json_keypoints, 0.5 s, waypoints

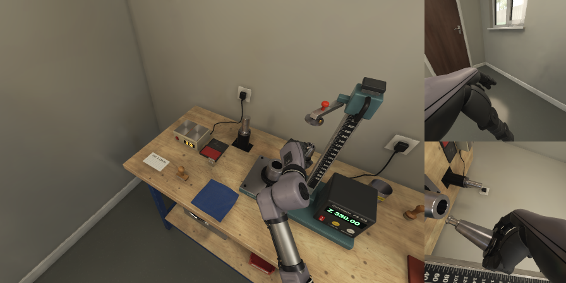R 587 -442 1209, 24 -91 -33, 96 17 24, 49, tips 16 12 124, 23 80 126, 5 73 125, -12 43 55, -28 40 51. L 215 322 865, 52 24 -82, 32 -95 -8, 96, tips 15 12 123, 26 -105 124, 5 -106 125, -16 -106 122, -40 -102 103. Base. Head -16 45. Camera 238 -21 1714, 68 -19 -70, -27 -96 0
{"right": {"points": [557.9, -332.8, 1248.7, 554.0, -447.9, 1200.5, 620.3, -436.2, 1216.9], "thumb": [16.0, 12.0, 124.3], "index": [23.5, 79.8, 125.5], "middle": [5.0, 72.8, 125.3], "ring": [-11.8, 42.8, 55.5], "little": [-27.7, 40.1, 51.2]}, "left": {"points": [152.9, 293.4, 963.1, 233.8, 267.4, 860.4, 197.1, 377.1, 869.2], "thumb": [15.0, 12.0, 123.1], "index": [25.9, -105.4, 124.4], "middle": [5.0, -106.2, 125.3], "ring": [-16.1, -106.4, 121.7], "little": [-39.7, -102.0, 103.2]}, "base": [0.0, 0.0, 0.000], "head": [-0.271, 0.780]}

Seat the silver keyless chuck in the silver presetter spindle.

{"right": {"points": [640.9, -325.2, 1208.4, 654.4, -445.5, 1186.8, 705.6, -428.1, 1189.7], "thumb": [17.5, 57.6, 109.3], "index": [21.4, 53.1, 118.7], "middle": [5.0, 58.8, 121.0], "ring": [-11.6, 42.3, 55.9], "little": [-27.3, 39.4, 50.8]}, "left": {"points": [154.5, 292.7, 963.4, 235.5, 266.6, 860.8, 198.9, 376.3, 869.5]}, "base": [-0.1, -0.1, 0.000]}
